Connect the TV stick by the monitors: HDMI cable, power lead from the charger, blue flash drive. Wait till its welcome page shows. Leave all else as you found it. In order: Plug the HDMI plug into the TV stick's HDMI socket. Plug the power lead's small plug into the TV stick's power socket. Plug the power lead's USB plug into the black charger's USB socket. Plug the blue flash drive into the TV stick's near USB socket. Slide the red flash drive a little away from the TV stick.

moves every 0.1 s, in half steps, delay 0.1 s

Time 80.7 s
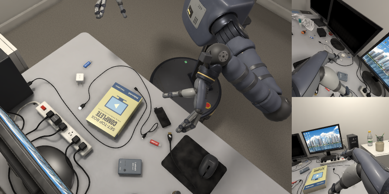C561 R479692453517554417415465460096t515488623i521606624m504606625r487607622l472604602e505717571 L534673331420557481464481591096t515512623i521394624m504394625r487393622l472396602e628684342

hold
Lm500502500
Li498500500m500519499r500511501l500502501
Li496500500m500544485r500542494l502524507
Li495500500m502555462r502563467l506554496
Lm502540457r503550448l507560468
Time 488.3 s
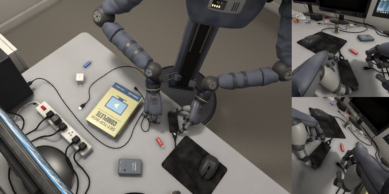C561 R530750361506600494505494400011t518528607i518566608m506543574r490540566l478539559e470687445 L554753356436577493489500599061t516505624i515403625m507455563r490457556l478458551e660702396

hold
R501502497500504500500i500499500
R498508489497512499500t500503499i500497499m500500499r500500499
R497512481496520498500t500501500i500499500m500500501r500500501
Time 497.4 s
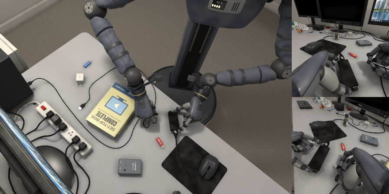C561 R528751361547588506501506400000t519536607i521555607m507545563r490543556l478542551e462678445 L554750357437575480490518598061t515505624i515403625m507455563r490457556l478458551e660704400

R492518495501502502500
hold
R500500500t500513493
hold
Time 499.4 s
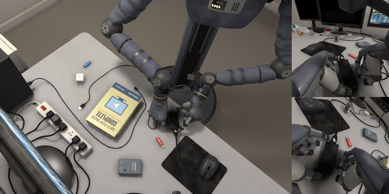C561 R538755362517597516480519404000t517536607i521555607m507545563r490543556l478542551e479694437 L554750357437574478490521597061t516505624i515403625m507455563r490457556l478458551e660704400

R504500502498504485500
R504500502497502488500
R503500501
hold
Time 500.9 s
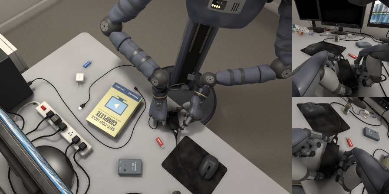C561 R540755362525596514480519404000t517536607i521555607m507545563r490543556l478542551e478694439 L554750357437574478490521597061t516505624i515403625m507455563r490457556l478458551e660704400

R503500501499508498500
R504500500
hold
hold
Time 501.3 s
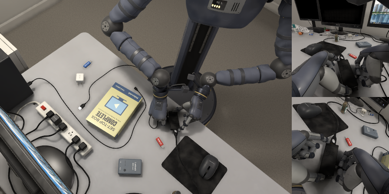C561 R540754362527596512475519405000t516536607i521555607m507545563r490543556l478542551e479695440 L554750357437574477490521597061t516505624i515403625m507455563r490457556l478458551e660704400

R498500501501500502500
R496500500502500503500
R497500499500500504500
R499502498500502504500
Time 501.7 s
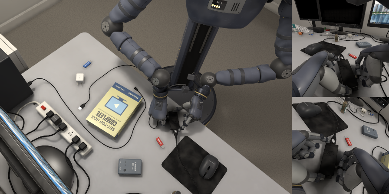C561 R540754362525596513475519405000t516536607i521555607m507545563r490543556l478542551e479695439 L554750357437574477489521597061t516505624i515403625m507455563r490457556l478458551e660704400

R502502499
R503502501501500502500
R503500501
R504500500
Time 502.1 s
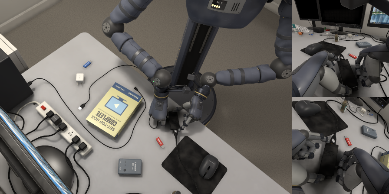C561 R540755362524596513474519405000t516536607i521555607m507545563r490543556l478542551e480696439 L554750357437574478490521597061t516505624i515403625m507455563r490457556l478458551e660704400

hold
hold
R503500501501500502500
hold
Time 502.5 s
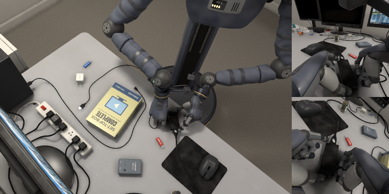C561 R540755362523596513474519406000t516536607i521555607m507545563r490543556l478542551e480696438 L554750357437574477489521597061t516505624i515403625m507455563r490457556l478458551e660704400

R503500501499500503500
hold
R503500501500500500500
hold
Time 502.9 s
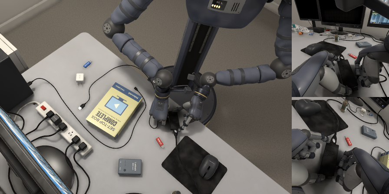C561 R540755362522597513473519406000t516536607i521555607m507545563r490543556l478542551e481696438 L554750357437574477489521597061t516505624i515403625m507455563r490457556l478458551e660704400

hold
R502500499501500502500
R502500499502500503500
Lt497466500
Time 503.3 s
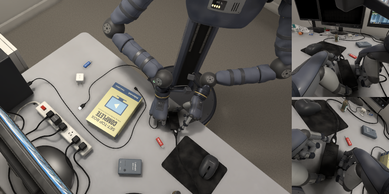C561 R540755362521597514473520406000t516536607i521555607m507545563r490543556l478542551e481696438 L554750357437574477489521597061t516505624i515403625m507455563r490457556l478458551e660704400

R503500501
hold
hold
R502502499499500503500
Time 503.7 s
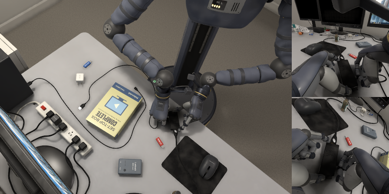C561 R540755362521597514473520406000t516536607i521555607m507545563r490543556l478542551e481696438 L554750357437574477489521597061t515505624i515403625m507455563r490457556l478458551e660704400

hold
hold
R501500502501500502500
hold
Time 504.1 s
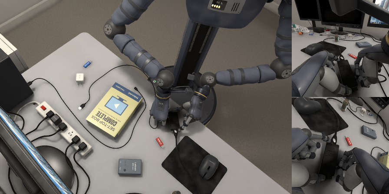C561 R540755362519597514472519406000t516536607i521555607m507545563r490543556l478542551e482697438 L554750357437574477489521597061t515505624i515403625m507455563r490457556l478458551e660704400

R502500499
hold
R503500501
hold
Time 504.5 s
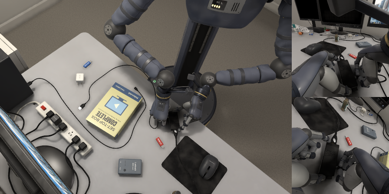C561 R540755362519597514472519406000t516536607i521555607m507545563r490543556l478542551e482697437 L554750357437574477489521597061t515505624i515403625m507455563r490457556l478458551e660704400

R504500500
hold
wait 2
R503498501 L498500501493500500500
L497498502488502500500
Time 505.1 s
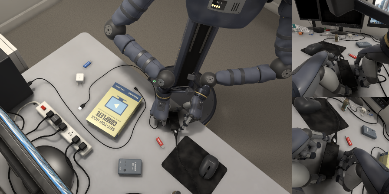C561 R540755362519597514472519406000t516536607i521555607m507545563r490543556l478542551e482697437 L554750357437574477489521597061t515505624i515403625m507455563r490457556l478458551e660705401

R503496501 L497498502487502499500
L498498501487500499500
R502498499 L498500501
hold
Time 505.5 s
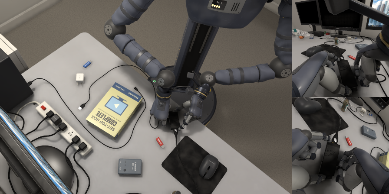C561 R540755362519597514472519406000t516536607i521555607m507545563r490543556l478542551e482697437 L554749357437572472490528596061t515505624i515403625m507455563r490457556l478458551e660705402

hold
L498502501493502500500
R501498502 L498500501487502499500
R501496502 L498498501487500499500
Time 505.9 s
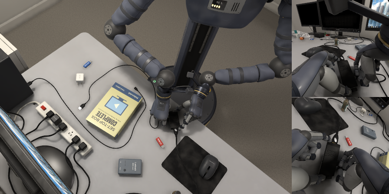C561 R540755362519597514472519406000t516536607i521555607m507545563r490543556l478542551e482697437 L554748357437572471490530595061t515505624i515403625m507455563r490457556l478458551e660705402

L497500502487500499500
R502498499 L498500501490500499500
hold
L499504498
